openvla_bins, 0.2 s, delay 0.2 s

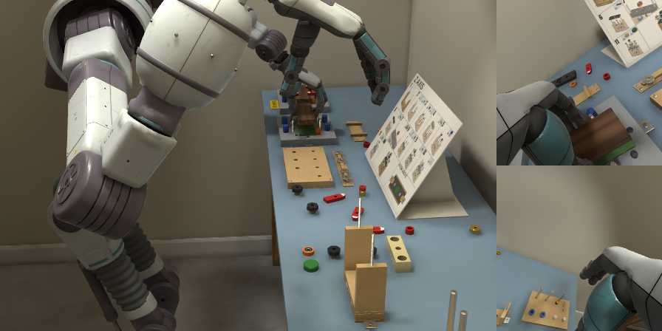R 131 -122 1063, 5 90 43, 97 6 -24, 119, tips 21 -14 152, 30 130 154, 6 130 155. L 197 -186 2298, 3 90 43, -100 3 0, 50, tips 21 -19 153, 34 -89 155, 9 -89 154. Base. Camera 1696, -3 -91 -42

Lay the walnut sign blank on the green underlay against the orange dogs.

128 128 128 128 128 128 255 128 128 128 128 128 128 128 128 128 129 134 131 128 128 128 76 128 128 128 128 128 128 128 128 128 128 128 128
